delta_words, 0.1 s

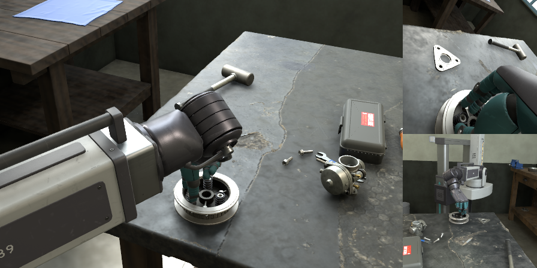R -12 529 637, 0 100 0, -10 0 99, 23, tips 15 28 122, 24 66 123, 7 66 123, -9 31 78, -18 32 69. Camera 573, 1 55 84, 100 -1 0

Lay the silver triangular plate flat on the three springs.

R up 3 close 1t500501500i500500500m500500500r500500500l500501501
